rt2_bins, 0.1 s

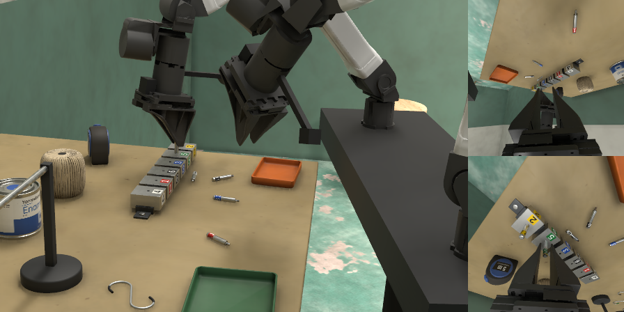R 477 -151 60, 14 8 -99, -52 85 0, 18. L 358 97 144, 36 -52 -77, 82 57 0, 24. Camera 419 1121 461, -4 -95 -32, -100 2 4

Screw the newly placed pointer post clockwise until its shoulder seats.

0 129 127 128 127 128 172 195 128 128 128 128 128 128 175
